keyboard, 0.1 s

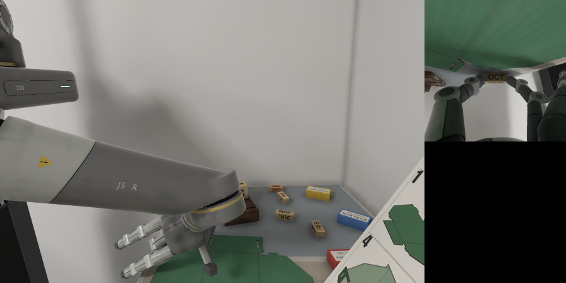R -109 367 507, -36 71 60, -87 -2 -50, 45, tips 0 -33 175, 30 126 155, 0 35 180, -30 127 155. Base. Camera 392, -2 24 97, 100 6 0

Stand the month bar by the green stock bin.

> x14 thumb 0 -5 1 middle 0 4 1
